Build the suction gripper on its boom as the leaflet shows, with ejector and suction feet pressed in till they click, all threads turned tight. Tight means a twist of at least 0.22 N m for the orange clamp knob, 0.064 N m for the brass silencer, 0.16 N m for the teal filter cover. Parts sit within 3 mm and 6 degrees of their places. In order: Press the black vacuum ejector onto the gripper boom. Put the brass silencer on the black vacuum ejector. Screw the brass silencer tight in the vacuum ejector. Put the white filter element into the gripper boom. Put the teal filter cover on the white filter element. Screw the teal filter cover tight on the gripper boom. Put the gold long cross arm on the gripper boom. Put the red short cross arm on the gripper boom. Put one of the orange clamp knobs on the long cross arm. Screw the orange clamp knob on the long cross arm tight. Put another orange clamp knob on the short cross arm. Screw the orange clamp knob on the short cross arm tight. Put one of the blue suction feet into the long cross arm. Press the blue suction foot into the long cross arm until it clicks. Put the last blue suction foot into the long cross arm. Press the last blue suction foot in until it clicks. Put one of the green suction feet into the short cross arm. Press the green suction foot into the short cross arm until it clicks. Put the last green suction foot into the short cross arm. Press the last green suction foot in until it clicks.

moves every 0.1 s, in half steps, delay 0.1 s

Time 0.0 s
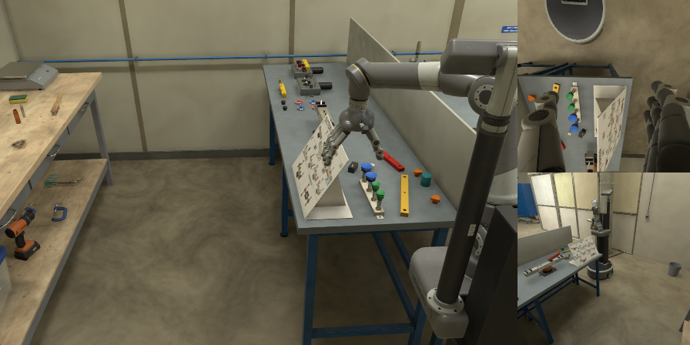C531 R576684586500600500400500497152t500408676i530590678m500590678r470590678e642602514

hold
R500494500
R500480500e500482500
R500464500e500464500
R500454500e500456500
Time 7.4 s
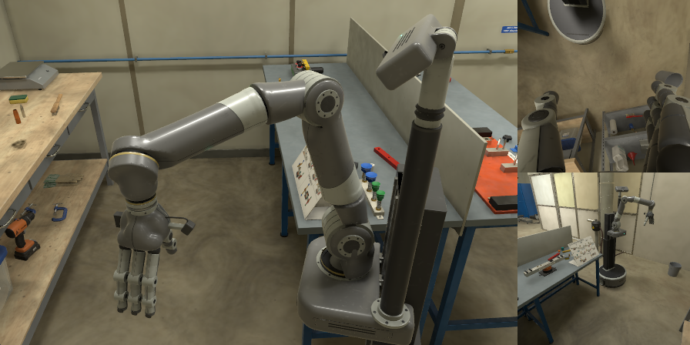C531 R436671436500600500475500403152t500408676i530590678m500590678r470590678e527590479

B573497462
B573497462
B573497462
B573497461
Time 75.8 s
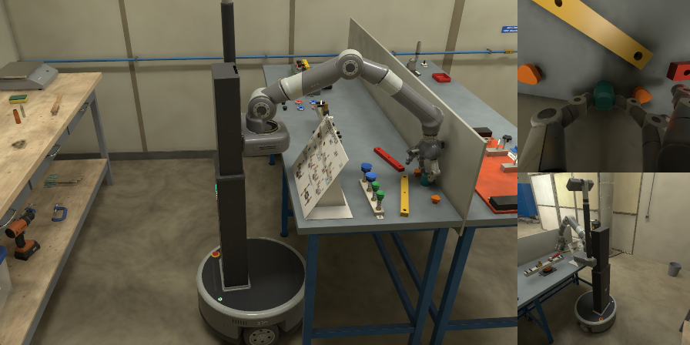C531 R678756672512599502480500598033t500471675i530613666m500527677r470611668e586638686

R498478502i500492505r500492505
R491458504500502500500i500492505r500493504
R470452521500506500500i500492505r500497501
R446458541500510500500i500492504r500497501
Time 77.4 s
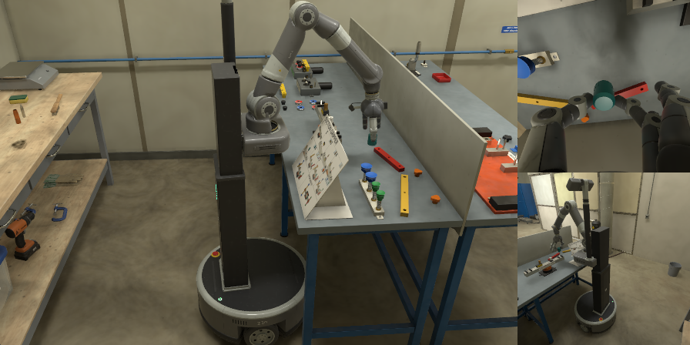C531 R621727721513599498517500598033t500471675i530595676m500527677r470596676e538595712

R432474591500512502500
R432474591500510502500
R432474591500510502500
R432474589500510502500
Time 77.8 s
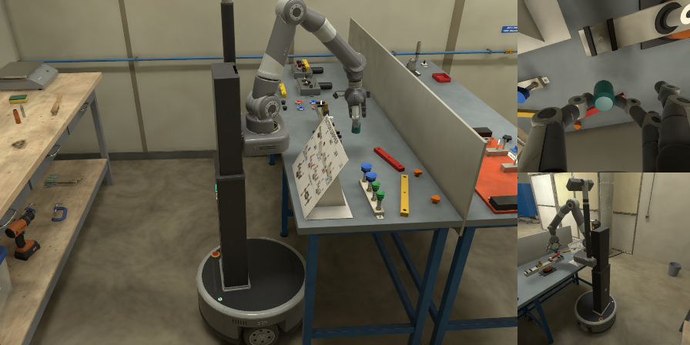C531 R608722739512599497525500597033t500471675i530595676m500527677r470596676e529592714

R434474589502512502500
R434476589502512502500
R435476587500510502500
R438478582500510500500
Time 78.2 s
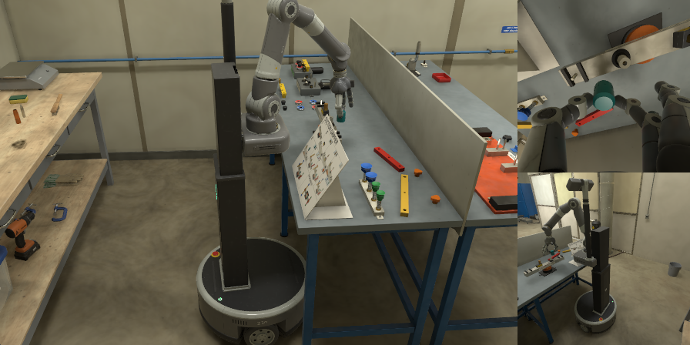C531 R591716761511599495534500594033t500471675i530595676m500527677r470596676e520590715

R456496559
R476514532502504502500
R492514511
R498504502
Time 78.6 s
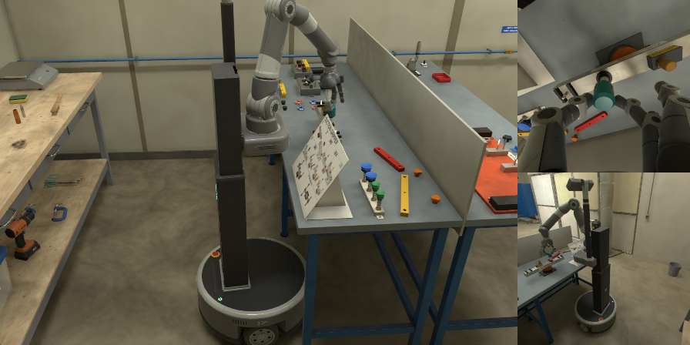C531 R585717770511599495538500592033t500471675i530595676m500527677r470596676e519590718

hold
hold
hold
hold
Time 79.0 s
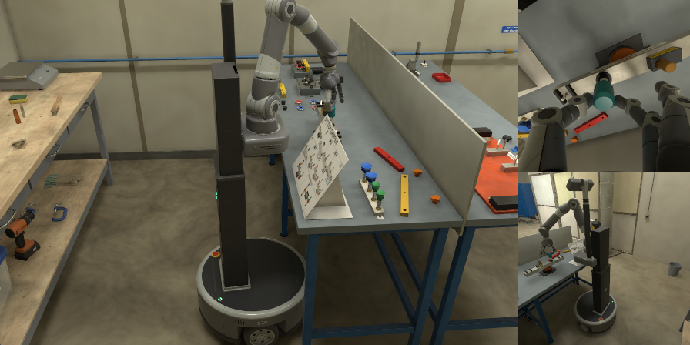C531 R585716770511599496538500592033t500471675i530595676m500527677r470596676e519590718

hold
R500500498
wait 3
R500502500
R500504500
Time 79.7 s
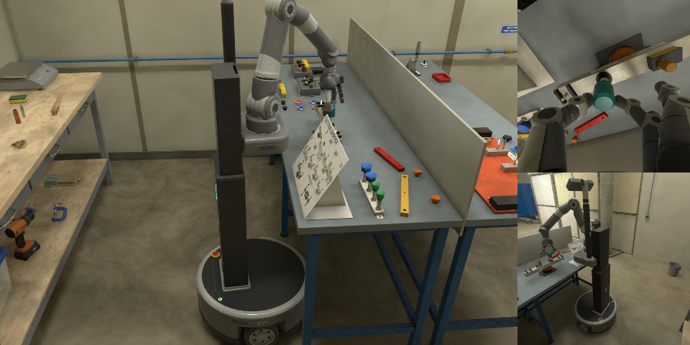C531 R585717769511599496538500593033t500471675i530595676m500527677r470596676e519590717

R500506500
R500506500
R502508500
R502510500
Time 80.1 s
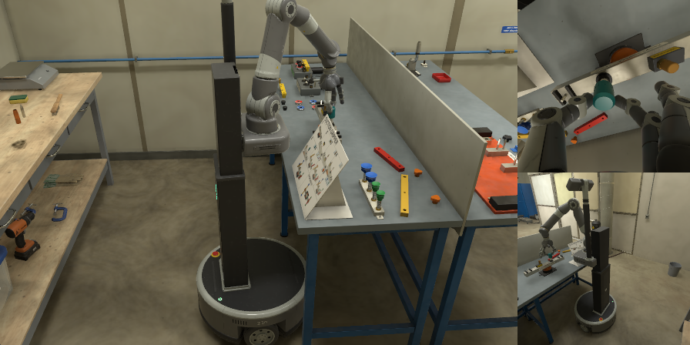C531 R585718769511599496538500592033t500471675i530595676m500527677r470596676e519590718

R500510500
R498510498
R500510498
R500512500
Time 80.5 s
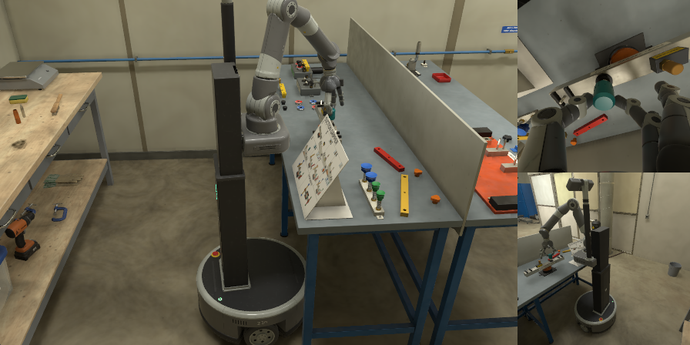C531 R585721769511599496538500592033t500471675i530595676m500527677r470596676e521591719

R500512500
R500510500
R500510500
R500510500
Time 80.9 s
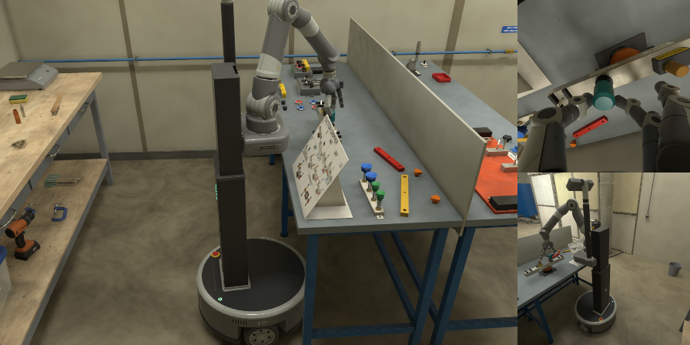C531 R585723769511599496538500593033t500471675i530595676m500527677r470596676e521591720

R500510500
R500510500e500504512
R500512500
R498512500
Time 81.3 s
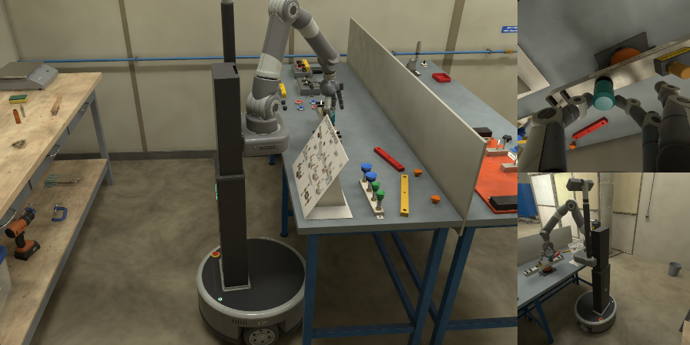C531 R585726770511599496538500592033t500471675i530595676m500527677r470596676e522592723

R500510498
R500510500
R500508500
R500500500
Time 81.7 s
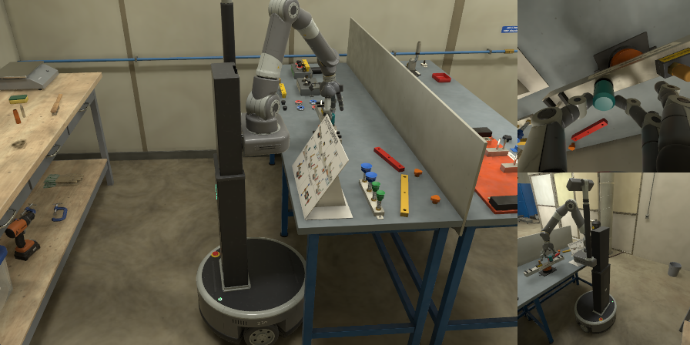C531 R585727770511599496538500592033t500471675i530595676m500527677r470596676e523592723

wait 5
Rt500516495m500476492r500499500
Rt500506498m500490497
Rt500499500m500501500r500501500
Rt500498500m500502500r500501500
R500500498501500506500t500497500m500503500
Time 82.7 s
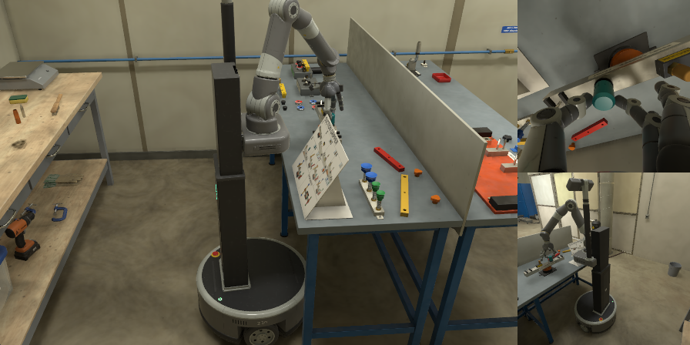C531 R585727769511599496538500593037t500469675i530595676m500529677r470596676e522592723

R502500498504500511500t500496500m500503500
R504500499506500513500t500494500i500513493m500506500r500513493
R502498498506500513500t500503501i500530481m500497501r500529481
R500498500504500509500t500504501m500497501
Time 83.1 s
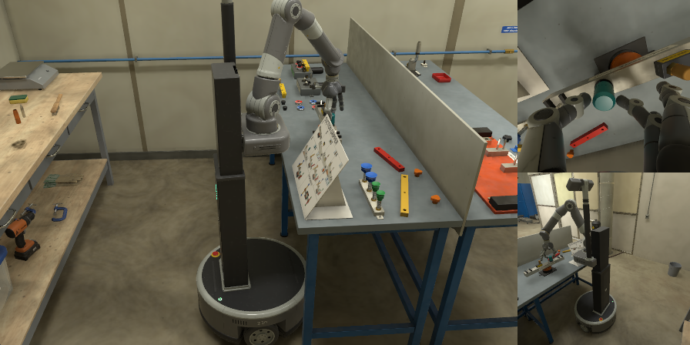C531 R585727769503600499538500593045t500465675i530602673m500533677r470603673e525593723

R500498500
Rt500505500m500495500
Rt500504499m500494499r500501499
Rt500512496i500498501m500482494r500497503
Rt500519493i500494505m500472489r500493506
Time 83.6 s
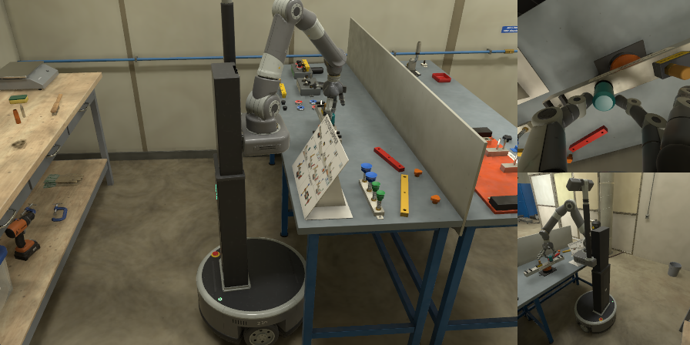C531 R585727769500600500538500593036t500470676i530623658m500529678r470624657e526593723

Rt500520493i500491507m500471488r500493506
Rt500520493i500493505m500470488r500492506
Ri500495503r500492506
Ri500499501r500492506
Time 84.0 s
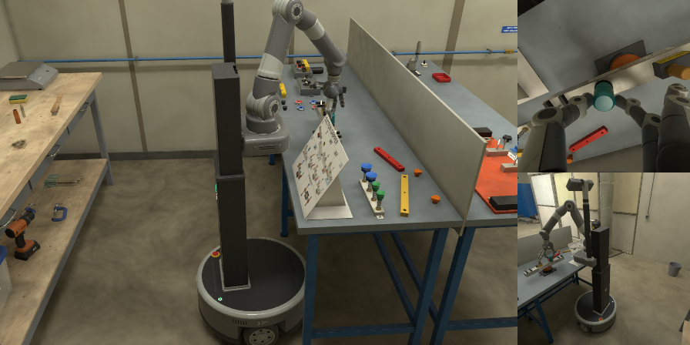C531 R585727769500600500538500593033t500471675i530609670m500527678r470615665e526593723

Ri500501499r500492505
R500498500r500492505
hold
Rr500494503
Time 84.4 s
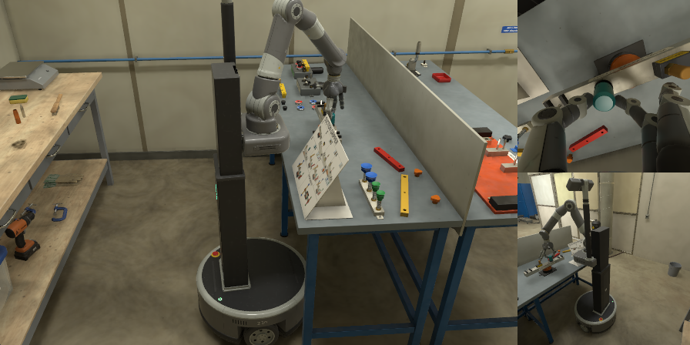C531 R585726769500600500538500593033t500471675i530604673m500527678r470606671e526593723

hold
Ri500505497r500495502
R500500500500524500500r500495502
R500500500500566500500r500495502
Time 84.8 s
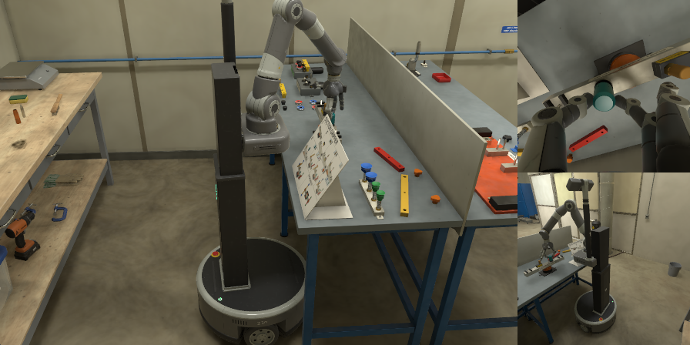C531 R585726769500600500540500592033t500471675i530604673m500527678r470599674e526593723

R500500500500594500500
R500500498500602500500
R500500500500604500500
R498500500500604500500
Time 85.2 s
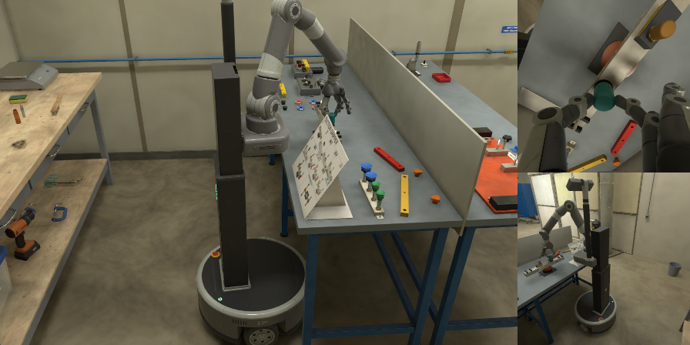C531 R585726769500600500585500552033t500471675i530608671m500527678r470596676e525593724

R500500500500602500500
R500500500500602500500
R500500500500604500500
R498500500500604500500e485502517
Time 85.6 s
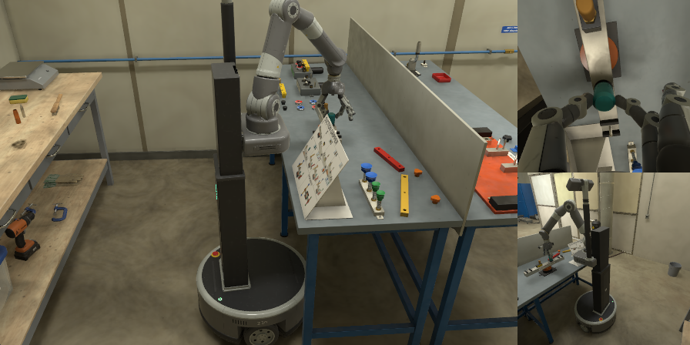C531 R585726769500600500597500475033t500471675i530608671m500527678r470596676e523594727

R500500500500602500500
R500500500500602500500
R500500500500602498500
R500500500500602498500
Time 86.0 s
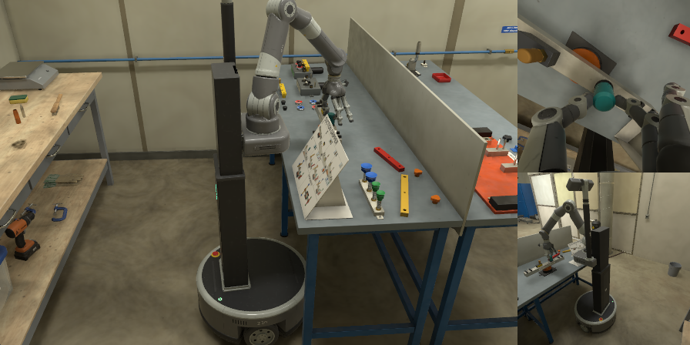C531 R585726769499600500549500413033t500471675i530608671m500527678r470595676e520594731

R500500500500602500500
R500502500500604500500
R500502500500604500500e479508527
R500500500500602500500
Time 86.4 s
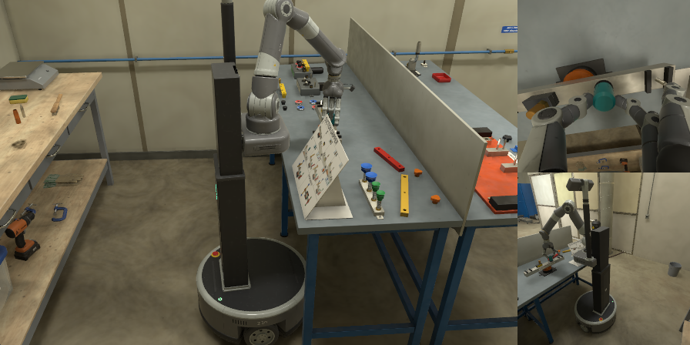C531 R585727770500600500462500407033t500471675i530608671m500527678r470595676e515596736

R500498498500578500500t500510497m500484495
R500498498500536500500t500499500m500499500
Rt500498500m500501500
Rt500498500m500503500
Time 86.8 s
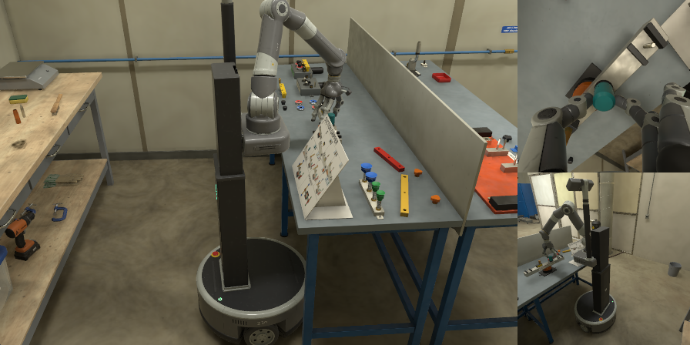C531 R585727769499600500425500434036t500469676i530608671m500528678r470595676e513597739

R500500500500476498500t500497500m500503500
R500500500500432500500t500493500i500505497m500507500r500508496
R498500500500402500500t500493500i500511492r500516491
R500500498500396500500m500505500r500517490
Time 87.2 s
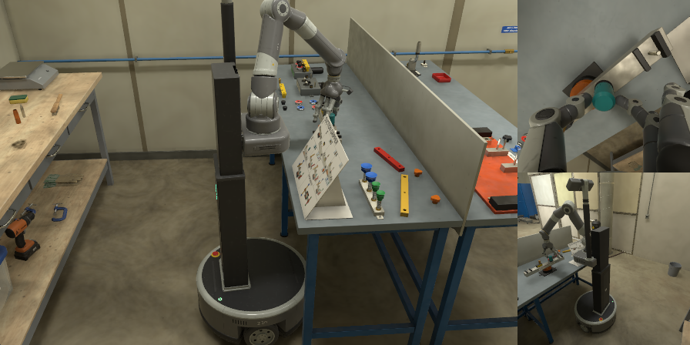C531 R585727769500600500443500418043t500466676i530608670m500532678r470597675e515596737

R500500500500396500500i500506495r500516490
R500498500500396500500i500505495r500512491
R500498500500396500500i500507494r500510492
R500500500500396500500i500507494r500507494
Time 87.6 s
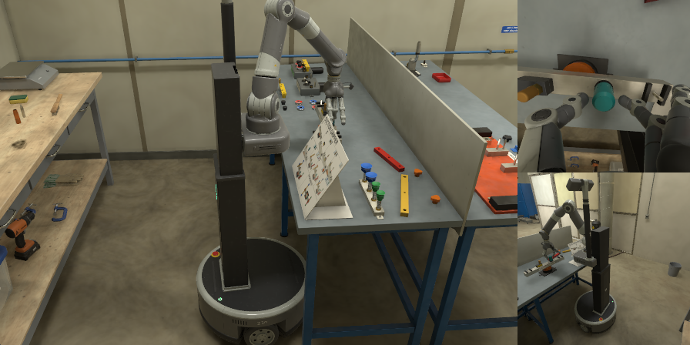C531 R585727769500600500520500402052t500461676i530617663m500537678r470617663e519594732

R500500500500396500500i500505496
R500500500500396502500
R500500498500396502500
R500500500500396500500
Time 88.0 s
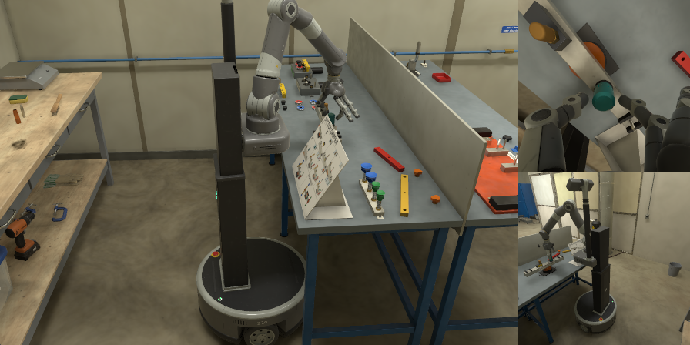C531 R585727769500600499590500457053t500461676i530625657m500537678r470624657e523594727

R500500500500396500500
R500500500500398500500
R500500500500400500500e505498493
R500498498500402500500
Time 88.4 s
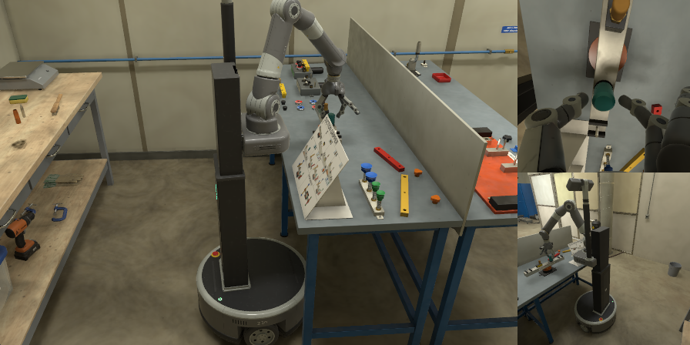C531 R585727770500600500597500525053t500461676i530625657m500537678r470624657e524593725

R498498500500418502500t500507500m500493500
R500500498500456502500t500512500m500488500
R502500500500488500500t500505500m500496500
Rt500507498i500498502m500489497r500498502
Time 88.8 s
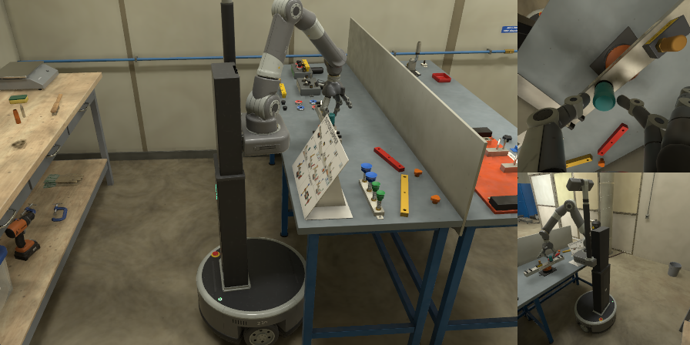C531 R585727769500600500567500575039t500468676i530625657m500530678r470624657e526593724

Rt500513496i500495505m500479493r500494505
R500500500t500521493i500491507m500469488r500493506
Ri500491507r500492506
Rt500521493i500492506m500470488r500492506
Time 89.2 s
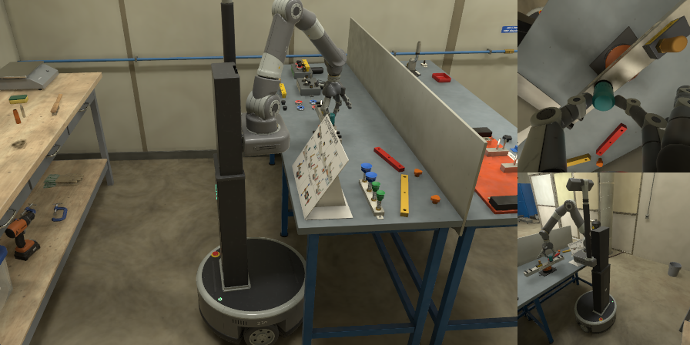C531 R585727769500600500567500574033t500470675i530618663m500527677r470618662e526593724

R498500500500502500500i500492505r500492506
R498498500500534500500i500492505r500492505
R500498500500576500500i500492505r500492505
R500500500500596500500i500492505r500492505
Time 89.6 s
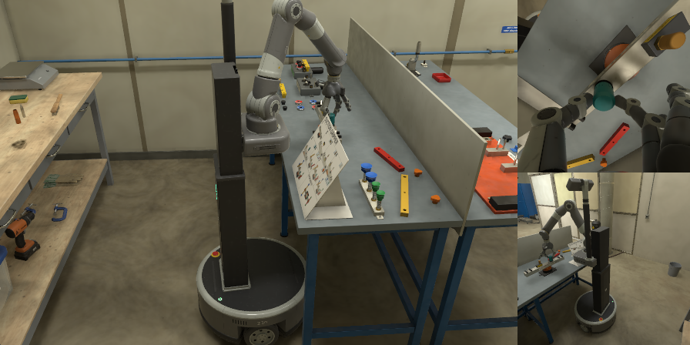C531 R585727769500600500575500567033t500471675i530609669m500527677r470610668e525593724

R500500500500600500500i500492505r500492505
R500498500500602500500i500493504r500492504
R500498500500604500500
R500500500500604500500r500496502
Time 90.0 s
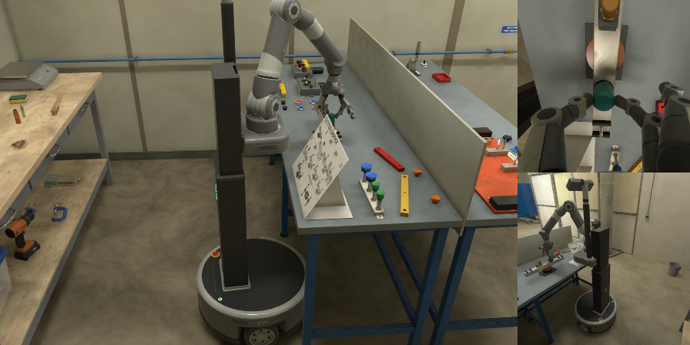C531 R585727769500600499599500486033t500470675i530599675m500527677r470599675e523594727

R500500500500606500500i500498501r500497501e483502517
R500498500500604500500
R500498500500604500500
R500500500500604500500
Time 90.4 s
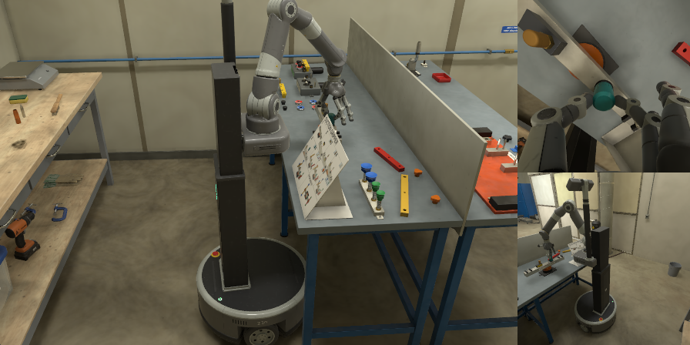C531 R585727769499600500558500419033t500471675i530597676m500527677r470595676e520594731

R500500500500606498500
R500498500500606498500
R500498500500604500500
R500500500500604500500e480508529
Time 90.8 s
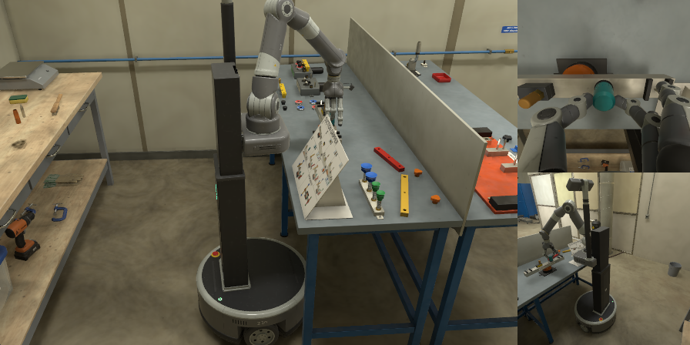C531 R585727769500600500481500402033t500471675i530597676m500527677r470595676e517595735

R500500498500604500500t500519494m500471489
R500498498500576500500t500509498m500486496
R500498498500532500500t500499500m500500501
R500500498500506500500t500499500m500501500
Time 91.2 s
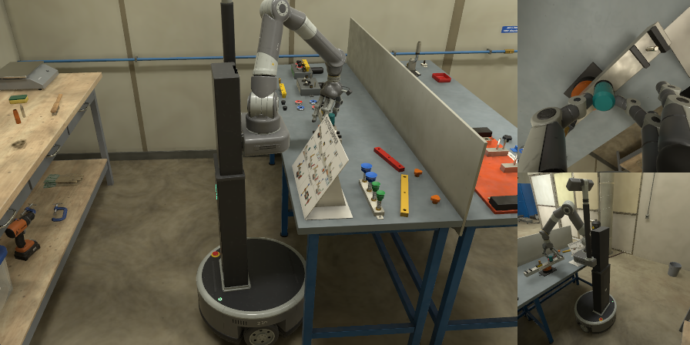C531 R585727770500600500427500432034t500470675i530597676m500527677r470595676e514596739

Rt500497500m500502500
R500500500500472500500t500497499m500503499
R500500500500428500500t500493500i500509495m500507500r500510495
R500500500500402500500i500516490m500507500r500517491
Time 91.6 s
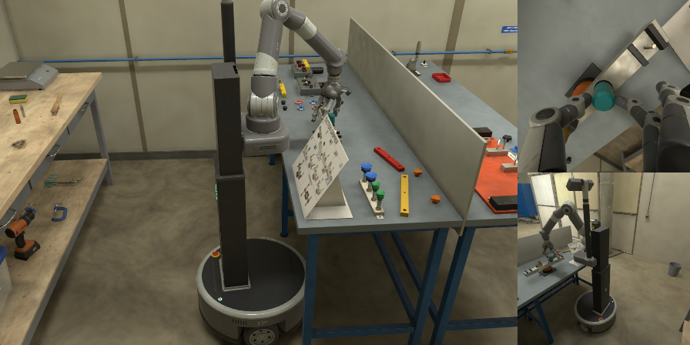C531 R585727770500600500437500423041t500466675i530597676m500531678r470595676e515596737

R500498500500394500500i500516490r500517490
R500498500500394500500i500516489r500516489
R500500500500396500500i500513490r500513490
R500500500500396500500i500509492r500510493
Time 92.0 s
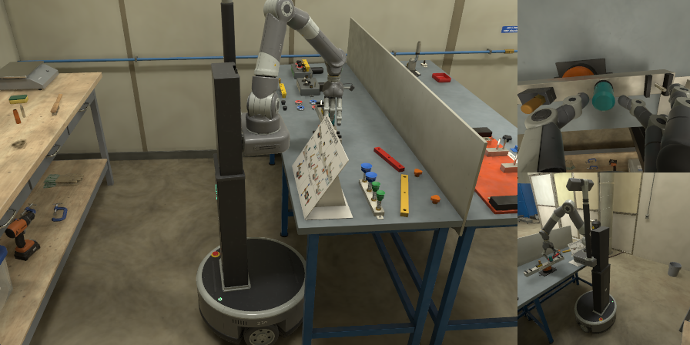C531 R585727769500600500513500401052t500462676i530617663m500536678r470616664e519594732

R500500500500396500500i500505495r500506495
R500500500500396500500r500503498
R500500498500396502500i500502499
R500498498500396502500r500501499
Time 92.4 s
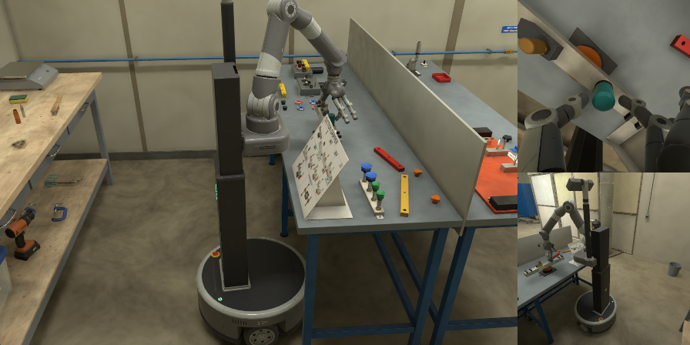C531 R585727769500600500581500441052t500461676i530624657m500537678r470624657e522594728

R500498500502396500500
R500500500500396500500
R500500500500396500500
R500500500500398500500
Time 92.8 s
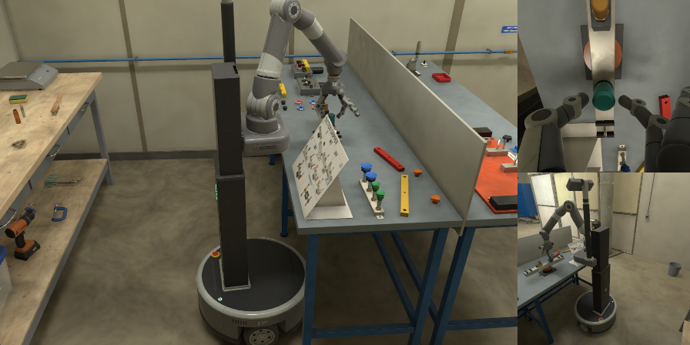C531 R585727769500600500600500508052t500461676i530625657m500537678r470624657e524593726

R500500498500400500500e505500493
R500500500500424500500t500508500m500492500
R500500500500464500500t500512500m500489500
Rt500507500m500493500
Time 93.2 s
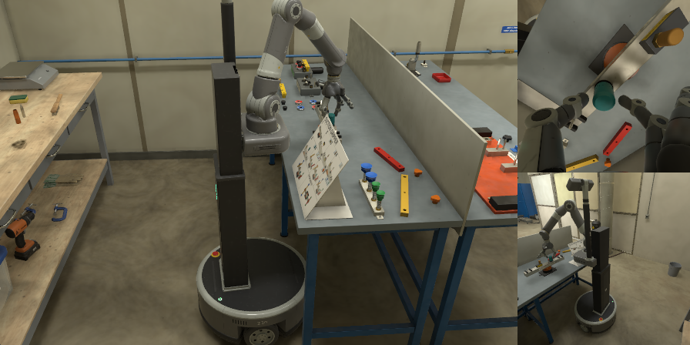C531 R585727769500600500570500572050t500462676i530625657m500535678r470625657e526593724

Rt500505499i500499501m500492498r500498502
Rt500511497i500496504m500481494r500493506
Rt500519493i500492507m500470488r500493506
Rt500520493i500491507m500470488r500492506
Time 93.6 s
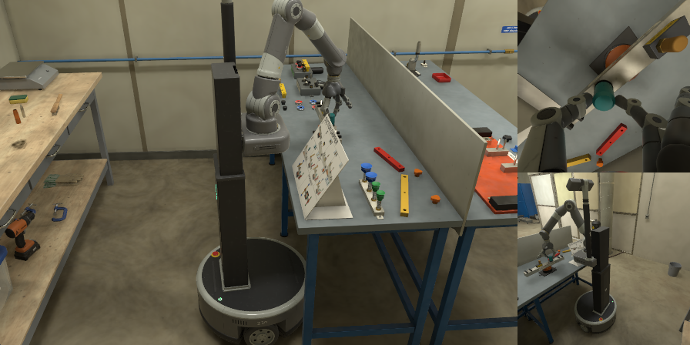C531 R585727769500600500567500574035t500470676i530622659m500528677r470621660e526593724

Rt500521493i500492507m500469488r500492506
Ri500492506r500492506
Ri500492505r500492505
R498500500i500492505r500492505
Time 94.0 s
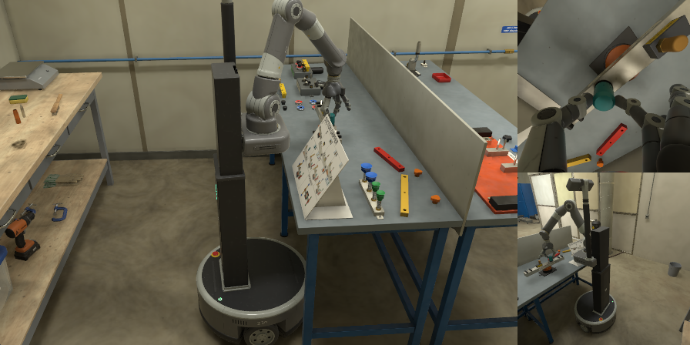C531 R585727769500600500567500574033t500471675i530612667m500527677r470611667e526593724

Ri500494504r500492505
Ri500493504r500492505
Ri500495503r500492504
R498500500500506500500
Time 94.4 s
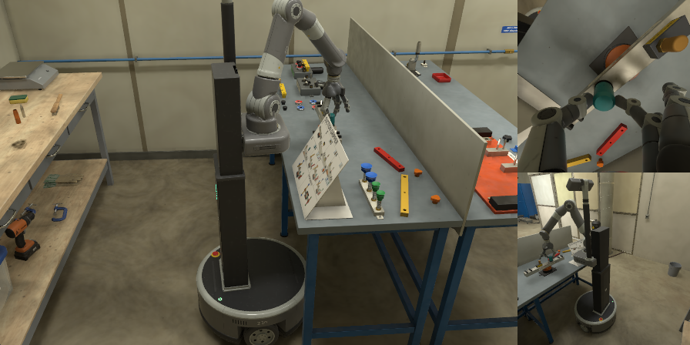C531 R585727769500600500567500574033t500471675i530603673m500527677r470602673e526593724

R498500500500542502500i500498501r500496502
R498500500500582502500r500497501
R500500500500600500500
R498500500500606500500
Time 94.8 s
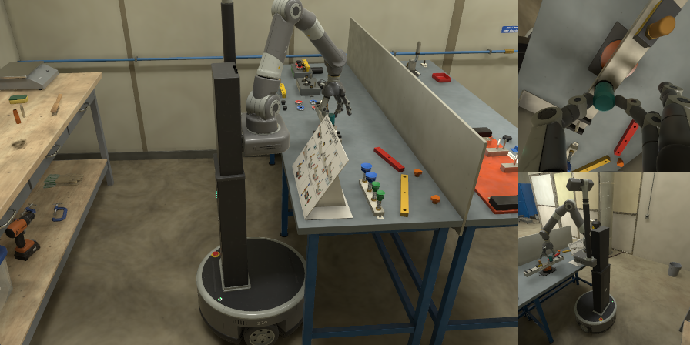C531 R585727769500600500587500549033t500471675i530600674m500528677r470597676e525593725

R500500500500606500500i500499500r500499500
R500500500500604500500
R500500500500606500500i500498501
R500500500500606500500i500497501e486504520
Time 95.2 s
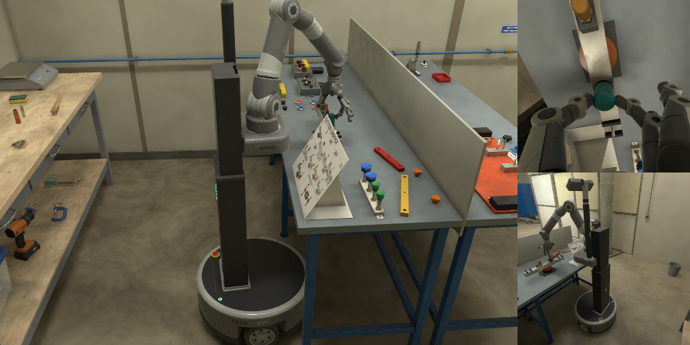C531 R585727769500600500592500461033t500471675i530599675m500528677r470594676e522594728

R500500500500604500500
R500500500500604500500
R500500500500604500500i500498501
R500500500500604500500
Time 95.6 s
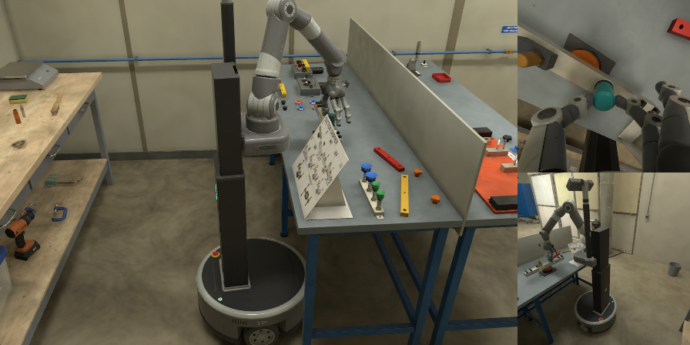C531 R585727769500600500535500406033t500471675i530596676m500527677r470594676e519594732

R500500498500606500500
R500500498502606500500
R500500498500604500500e477508524
R500500498500600500500t500516495m500475491
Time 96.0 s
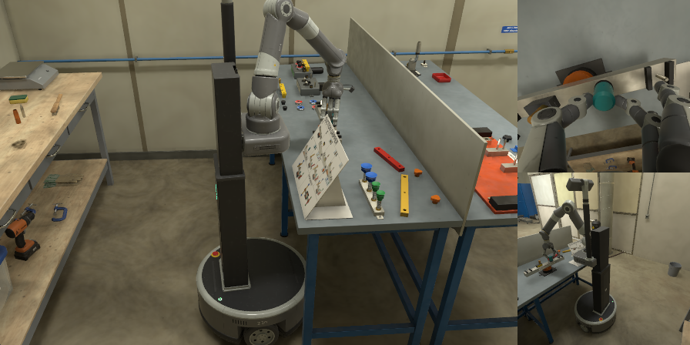C531 R585727769499600501456500410033t500471675i530594677m500527677r470594676e515596737

R500500500500564500500t500507498m500490497
R500500498t500499500m500501500
R500500498500502500500t500498500m500502500
R500500498500494500500t500497500m500503500
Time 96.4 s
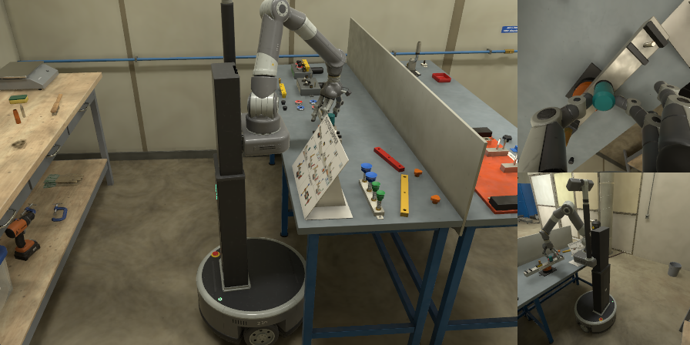C531 R585727769499600501425500434037t500469676i530594677m500529678r470594676e514597739

R500500498500458500500t500497500m500503500
R500500500500418498500t500493500i500514493m500507500r500513493
R500498500500398498500i500519489r500517491
R500498500500396500500i500522486r500521488
